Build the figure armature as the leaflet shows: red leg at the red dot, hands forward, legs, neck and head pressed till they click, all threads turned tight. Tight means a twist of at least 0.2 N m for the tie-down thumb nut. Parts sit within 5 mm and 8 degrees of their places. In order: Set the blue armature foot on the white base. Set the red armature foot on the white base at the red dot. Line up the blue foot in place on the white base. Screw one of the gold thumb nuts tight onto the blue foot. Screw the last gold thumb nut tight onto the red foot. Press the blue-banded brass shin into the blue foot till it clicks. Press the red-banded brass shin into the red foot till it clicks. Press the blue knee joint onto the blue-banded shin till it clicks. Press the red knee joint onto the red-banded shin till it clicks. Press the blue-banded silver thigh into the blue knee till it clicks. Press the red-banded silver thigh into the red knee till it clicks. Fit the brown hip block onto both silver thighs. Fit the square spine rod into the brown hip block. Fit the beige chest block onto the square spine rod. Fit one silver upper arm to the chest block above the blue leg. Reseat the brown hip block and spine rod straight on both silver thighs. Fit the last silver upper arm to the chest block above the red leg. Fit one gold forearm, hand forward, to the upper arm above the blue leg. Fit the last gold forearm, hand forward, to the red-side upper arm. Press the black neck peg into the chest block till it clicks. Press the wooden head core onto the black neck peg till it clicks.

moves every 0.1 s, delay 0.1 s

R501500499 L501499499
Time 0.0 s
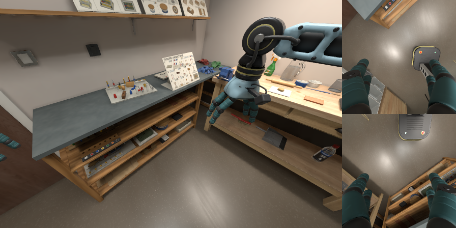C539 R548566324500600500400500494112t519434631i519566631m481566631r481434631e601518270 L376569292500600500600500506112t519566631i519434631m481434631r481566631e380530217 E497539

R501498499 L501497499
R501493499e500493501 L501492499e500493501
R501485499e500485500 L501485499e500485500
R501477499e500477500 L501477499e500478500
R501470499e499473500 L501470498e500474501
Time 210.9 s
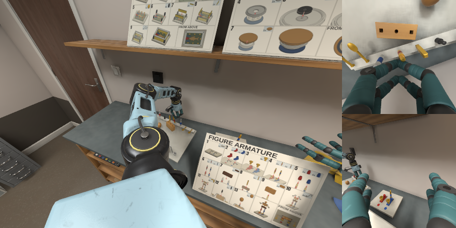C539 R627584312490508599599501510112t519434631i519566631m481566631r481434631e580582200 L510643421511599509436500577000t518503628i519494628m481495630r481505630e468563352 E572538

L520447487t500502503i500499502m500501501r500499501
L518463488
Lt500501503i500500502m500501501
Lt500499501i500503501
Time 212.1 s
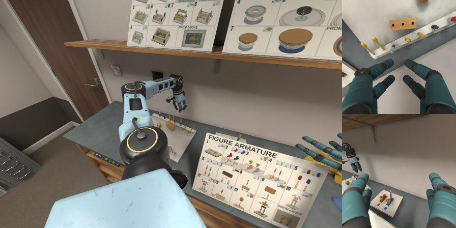C539 R627584312490508599599501510112t519434631i519566631m481566631r481434631e580582200 L514625417520598507452503587026t518521632i519479631m481480632r481520632e460562350 E572538

L482515499509540482500
L483519498511538482500e493510497
L487522498510529486500e499510500
L492522498507518491500e504508502
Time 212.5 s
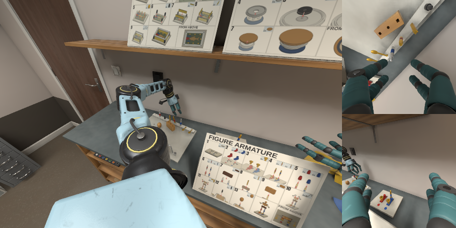C539 R627584312490508599599501510112t519434631i519566631m481566631r481434631e581582200 L509630417541591501497500600043t518530631i519470631m481470631r481529631e455564348 E572538

L496516499e506504502
L498508498502503499500
hold
hold
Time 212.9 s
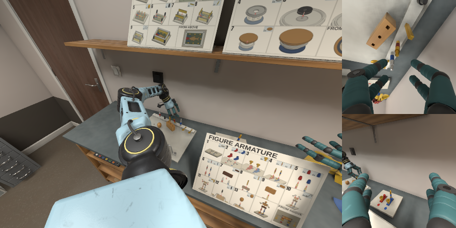C539 R627584312490508599599501510112t519434631i519566631m481566631r481434631e581582200 L507636417548588500513493599043t518530631i519470631m481470631r481530631e456566347 E572538

hold
hold
L500506498500500501500t500494500i500506500m500505500r500494500
L500514497501500502500
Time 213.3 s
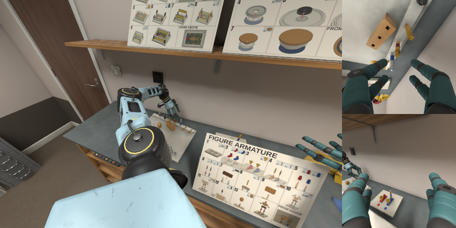C539 R627584312490508599599501510112t519434631i519566631m481566631r481434631e581582200 L507637417548588500513493599043t518530631i519470631m481470631r481530631e456566348 E572538

L500519497m500505500
L500520497t500494500i500506500m500506500r500494500
L499516498t500494500i500506500m500506500r500494500
L499512498t500494500i500506500m500506500r500494500
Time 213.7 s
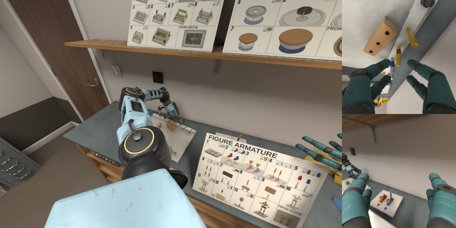C539 R627584312490508599599501510112t519434631i519566631m481566631r481434631e581582200 L507643417546589500513493599029t518522631i519477631m481476631r481523631e458566348 E572538

L499507498t500494500i500506500m500506500r500494500
Lt500494500i500506500m500506500r500494500
Lt500494500i500506500m500506500r500494500
Lt500494500i500506500m500506500r500494500
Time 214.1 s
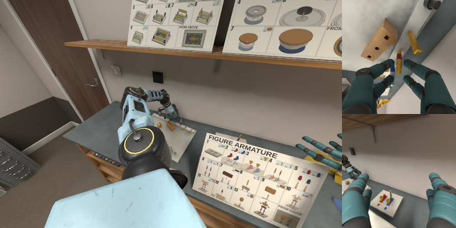C539 R627584312490508599599501510112t519434631i519566631m481566631r481434631e581582200 L507646417546589500513492599015t518515631i519484631m481483631r481516631e460566349 E572538

L499498498t500494500i500506500m500506500r500494500
Lt500494500i500506500m500506500r500494500
Lt500500499i500501500m500506500r500494500
Li500501499m500506500r500494500
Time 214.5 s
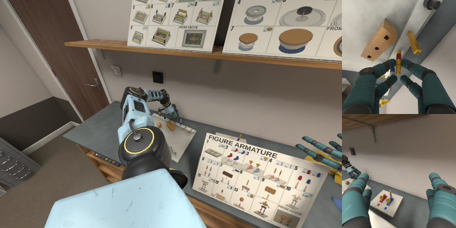C539 R627584312490508599599501510112t519434631i519566631m481566631r481434631e581582200 L507646417546589501513492599007t518511632i519487632m481490631r481509631e460566349 E572538

Lm500506500
Lt500487496i500516493m500512494r500488494
Lt500478491i500529485m500524485r500476484
Lt500473486i500537476m500532476r500467475
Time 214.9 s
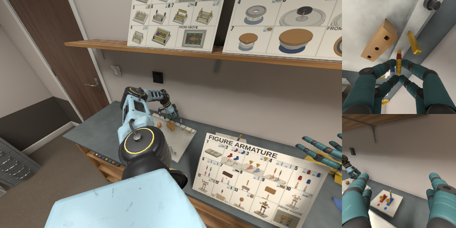C539 R627584312490508599599501510112t519434631i519566631m481566631r481434631e581582200 L507646417546589501513492599006t518510631i519488631m481494631r481506631e460566349 E572538

Lm500530477
Lr500469477
L499494498
L499487498t500478488i500534479m500527481r500472480
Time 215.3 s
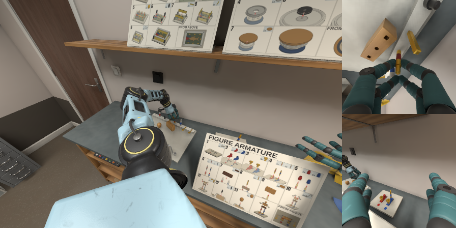C539 R627584312490508599599501510112t519434631i519566631m481566631r481434631e581582200 L507646417546589501513492599004t518509631i519489631m481495630r481505630e460566349 E572538

L500475497t500481490i500530483m500523485r500477484
L502462496t500487494i500522489m500515491r500484490
L506452494i500522490r500485491
L512447491500501501500t500485493i500525487m500519489r500481489
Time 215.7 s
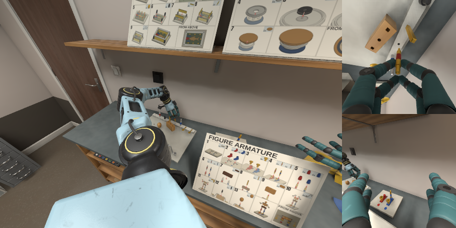C539 R627584312490508599599501510112t519434631i519566631m481566631r481434631e581582200 L508637417546589501513492599004t518509631i519488632m481494630r481505630e456566348 E572538

L523450486500503502500t500482491i500529484m500522486r500478486
L536458480500505503500t500480489i500532481m500525484r500475483
L548471473500507504500t500478488i500535478m500528481r500472481
L556484469500508504500t500476486i500537475m500530478r500470478
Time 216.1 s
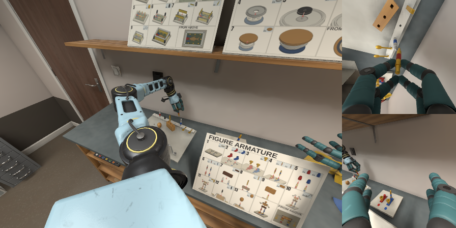C539 R627584312490508599599501510112t519434631i519566631m481566631r481434631e581582201 L516622412544590500517492598004t518509631i519488632m481495630r481505630e453563346 E572538

L560495466500508504500
L562503465500509504500t500482490i500530482m500523485r500476485
L563506465500509504500t500488495i500522489m500515492r500485492
L563507465500509504500t500487494i500524488m500517491r500483490
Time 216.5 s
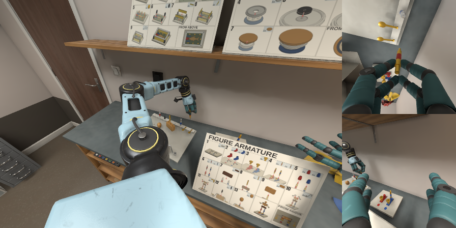C539 R627584312490508599599501510112t519434631i519566631m481566631r481434631e580582200 L537620401538592496527493596004t518508631i519488632m481495630r481505630e459562349 E572538

L564507465500509504500t501484492i500527485m500520488r500480488
L563507464500508504500t501481490i500530482m500523485r500476485
L563508464500508504500t500479489i500533480m500526483r500473483
L563507465500509504500t500477487i500536476m500529480r500471479
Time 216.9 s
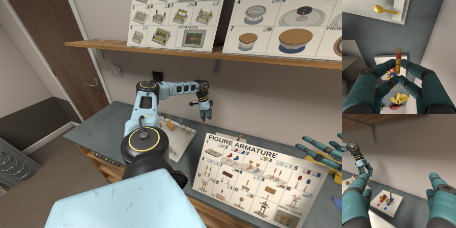C539 R627584312490508599599501510112t519434631i519566631m481566631r481434631e580582200 L559623390533594492537495593004t519509631i519488632m481495630r481505630e474562353 E572538

L562508466500509504500i500537475m500530479r500470478e561500499
L560509466500508503500e564500495
L556511468500508503500
L551514471500507502500
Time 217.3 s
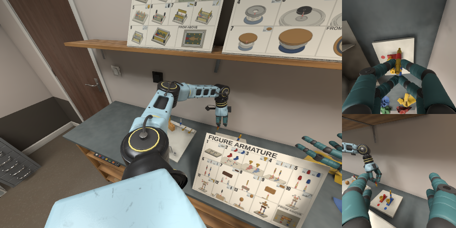C539 R626584312490508599599501510112t519434631i519566631m481566631r481434631e580582200 L580627378527596488547498589004t518508631i519489632m481495630r481504630e494562354 E572538

L540517477500506502500
L527518484
L514515491
hold
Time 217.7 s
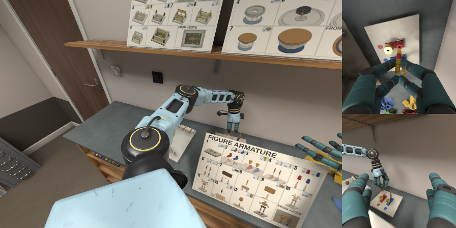C539 R626584312490508599599501510112t519434631i519566631m481566631r481434631e580582200 L594633371523596485552500585004t518508631i519489632m481495630r481504630e510564349 E572538

hold
Lt500482491i500530482m500523486r500476485
Lt500488495i500522489m500515492r500485492
Lt500489495i500520490m500513493r500486493
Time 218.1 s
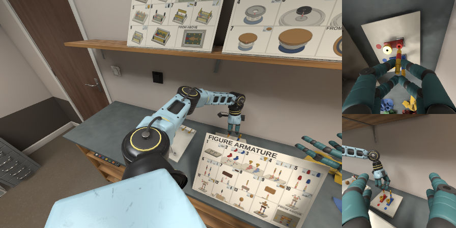C539 R626584312490508599599501510112t519434631i519566631m481566631r481434631e580582200 L595635371524596486552500585004t518509631i519489632m481495630r481504630e512565348 E572538

L499499499500500500500
L500500500498500502500
L501501500496500503500
L501503499496500503500
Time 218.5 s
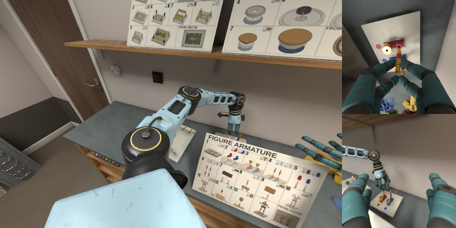C539 R626584312490508599599501510112t519434631i519566631m481566631r481434631e580582200 L595635371523596484552502585005t518509631i519488632m481494630r481505630e513565348 E572538

L501505498
L500506497
L499505498
L498505498
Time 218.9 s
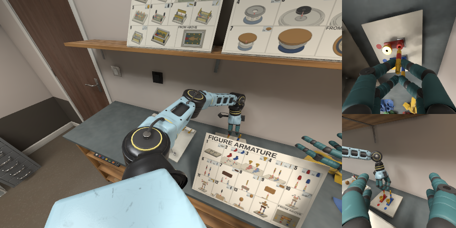C539 R626584312490508599599501510112t519434631i519566631m481566631r481434631e580582200 L595637371521596481552505585005t518509631i519488632m481494630r481505630e517567346 E572538

L498505498
L498506498
L499506498
L499505498
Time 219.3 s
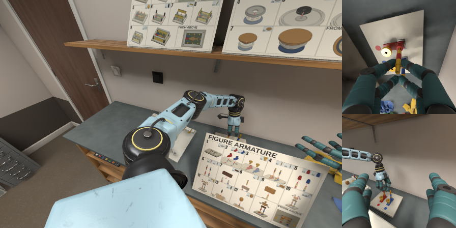C539 R626584312490508599599501510112t519434631i519566631m481566631r481434631e580582200 L595639371521596481552505585005t518509631i519488632m481494630r481505630e518568345 E572538

L498505498
L498503498
hold
hold
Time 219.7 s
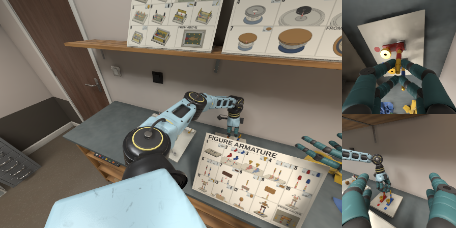C539 R626584312490508599599501510112t519434631i519566631m481566631r481434631e580582200 L595641371521596482552505585005t518509631i519488632m481494630r481505630e518569345 E572538

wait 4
L498500498
L498502498
L498504498
L499505498
